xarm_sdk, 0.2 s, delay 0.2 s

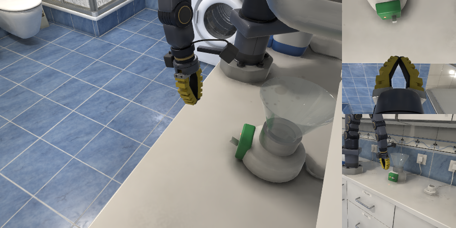R 240 -276 138, 20 20 -96, 64 -77 -3, 0. Camera 635 -439 499, -68 20 -70, 26 96 2
arm.set_servo_cartesian([240.5, -276.5, 137.9, -178.3, -16.2, 39.3])
arm.set_gripper_position(0)

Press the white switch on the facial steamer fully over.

arm.set_servo_cartesian([282.8, -213.7, 108.5, -180.1, -21.4, 52.5])
